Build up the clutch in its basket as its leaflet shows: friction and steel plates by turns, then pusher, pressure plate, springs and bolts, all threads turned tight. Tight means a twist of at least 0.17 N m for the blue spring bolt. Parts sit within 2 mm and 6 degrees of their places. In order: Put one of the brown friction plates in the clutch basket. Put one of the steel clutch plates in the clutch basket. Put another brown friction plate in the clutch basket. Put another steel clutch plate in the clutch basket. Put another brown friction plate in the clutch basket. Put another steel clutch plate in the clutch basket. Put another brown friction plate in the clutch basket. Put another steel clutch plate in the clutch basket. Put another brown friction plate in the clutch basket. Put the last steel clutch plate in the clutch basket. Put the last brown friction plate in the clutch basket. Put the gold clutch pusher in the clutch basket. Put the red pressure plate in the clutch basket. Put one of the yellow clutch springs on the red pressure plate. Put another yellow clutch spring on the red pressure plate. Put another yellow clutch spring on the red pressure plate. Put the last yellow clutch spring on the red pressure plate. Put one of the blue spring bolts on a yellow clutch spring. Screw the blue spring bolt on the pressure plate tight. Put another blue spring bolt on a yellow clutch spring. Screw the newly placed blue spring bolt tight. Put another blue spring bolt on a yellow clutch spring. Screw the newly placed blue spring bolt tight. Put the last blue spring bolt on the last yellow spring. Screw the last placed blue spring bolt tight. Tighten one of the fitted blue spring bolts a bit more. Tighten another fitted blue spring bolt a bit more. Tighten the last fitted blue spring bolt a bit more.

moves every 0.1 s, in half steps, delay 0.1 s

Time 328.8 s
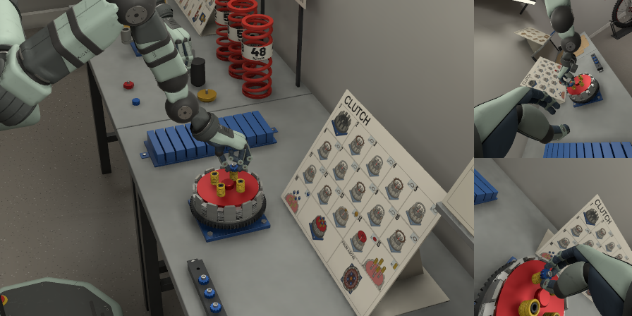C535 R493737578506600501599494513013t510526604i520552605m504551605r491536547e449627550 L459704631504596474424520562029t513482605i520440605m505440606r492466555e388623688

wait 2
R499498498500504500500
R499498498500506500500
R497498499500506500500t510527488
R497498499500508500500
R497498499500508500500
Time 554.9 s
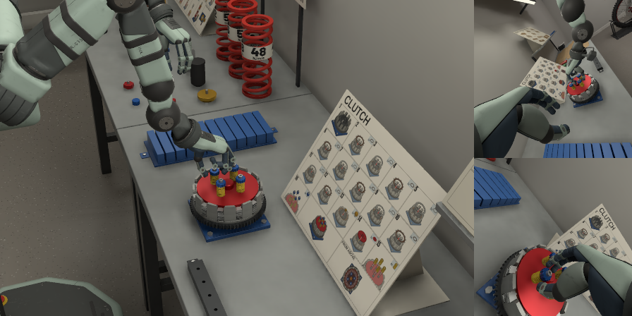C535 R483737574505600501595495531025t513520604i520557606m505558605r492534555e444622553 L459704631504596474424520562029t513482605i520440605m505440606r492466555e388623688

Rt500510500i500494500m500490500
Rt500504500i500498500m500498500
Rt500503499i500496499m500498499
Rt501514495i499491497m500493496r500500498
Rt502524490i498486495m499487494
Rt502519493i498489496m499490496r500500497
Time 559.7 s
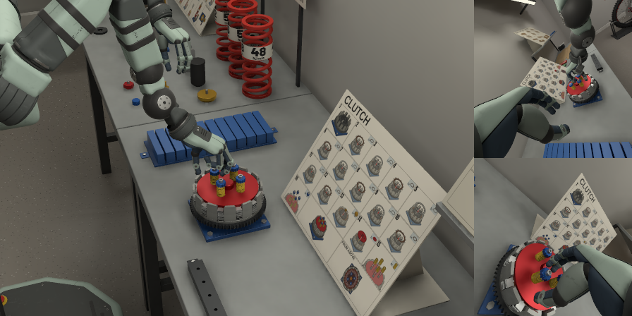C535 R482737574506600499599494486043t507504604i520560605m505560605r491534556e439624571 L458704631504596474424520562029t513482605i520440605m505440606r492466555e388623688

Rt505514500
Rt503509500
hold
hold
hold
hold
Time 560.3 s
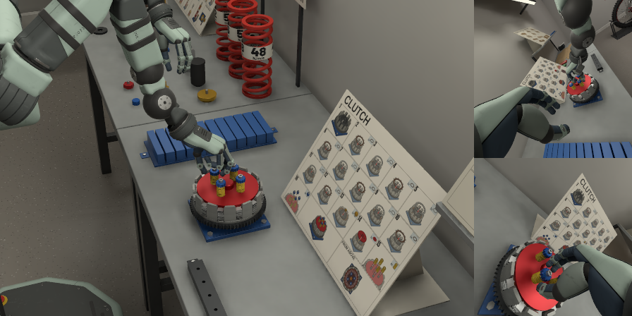C535 R482737574505600499599494486029t512519604i520560605m505560605r491534556e439624571 L458704631504596474424520562029t513482605i520440605m505440606r492466555e388623688

hold
R497480499501484502500
R499462492501464502500t500498500i500503500m500502500
R501452467499452503500t500494500i500506500m500506500
R501450441500446504500t500491500i500509500m500509500
R500450428500444504500t500491500i500508500m500508500e477464346
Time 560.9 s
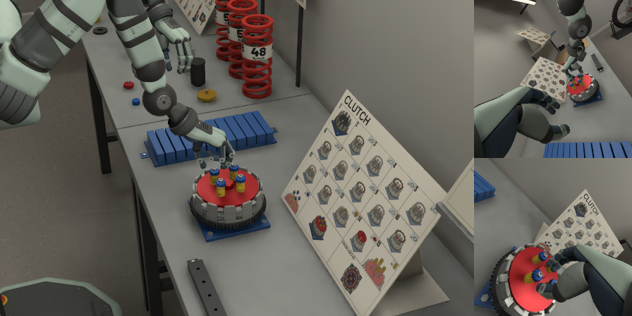C535 R483729570503600500599497514036t512515604i520564605m505564605r491534556e437614547 L458704631504596474424520562029t513482605i520440605m505440606r492466555e388623688

R500450419499442503500m500505500e461478360
R501446417499438503500e452488364
R501444417501436502500e450498384
R500446419501438502500e460500428
R501450421499442503500e481498476
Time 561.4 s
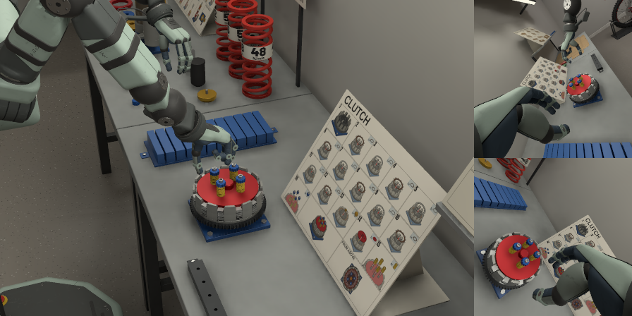C535 R484716550501600502579498561049t512508604i520570605m505570605r491534556e427611518 L458704631504596474424520562029t513482605i520440605m505440606r492466555e388623688

R502460438496454502500e500498504
R500474459496468502500e509502511
R498486479498482501500e509502507
R497494493e505502502
hold
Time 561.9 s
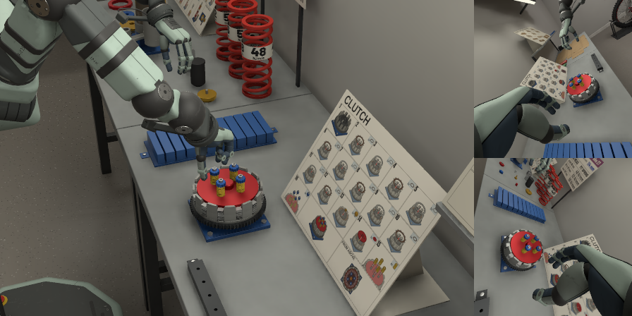C535 R484707535500600500551500586050t512508604i520570605m505570605r491534556e425610516 L459704631504596474424520562029t513482605i520440605m505440606r492466555e388623688

hold
hold
hold
hold
R497498503
hold
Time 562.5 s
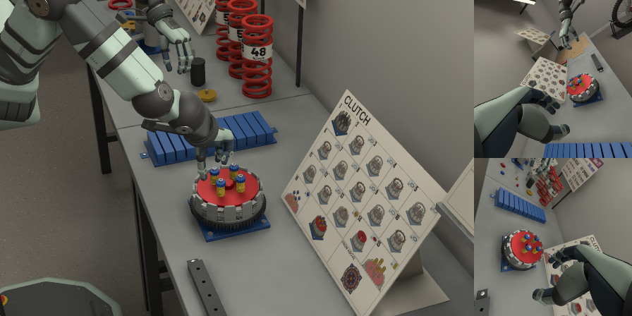C535 R484707535500600500551500586050t512508604i520570605m505570605r491534556e425610516 L459704631504596474424520562029t513482605i520440605m505440606r492466555e388623688

hold
hold
R498498501
hold
hold
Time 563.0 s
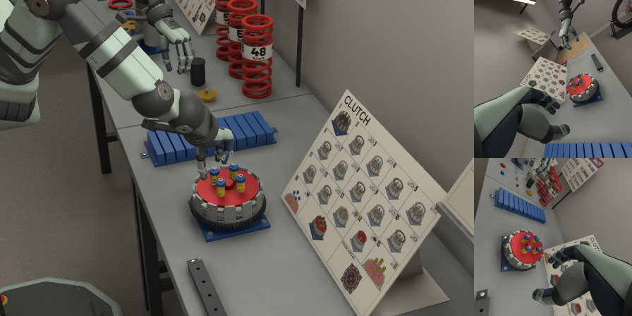C535 R484706535500600500551500586050t512508604i520570605m505570605r491534556e425610516 L459704631504596474424520562029t513482605i520440605m505440606r492466555e388623688

hold
hold
hold
hold
hold
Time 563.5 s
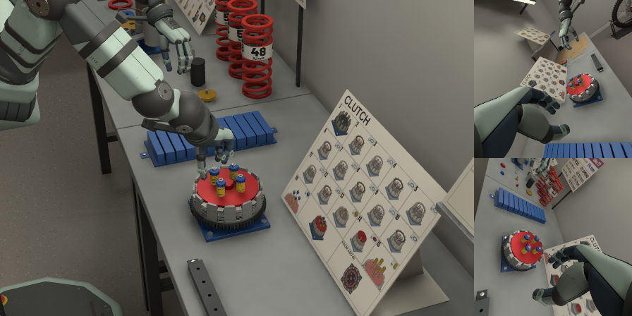C535 R484706535500600500551500586050t512508604i520570605m505570605r491534556e425610516 L459704631504596474424520562029t513482605i520440605m505440606r492466555e388623688

done
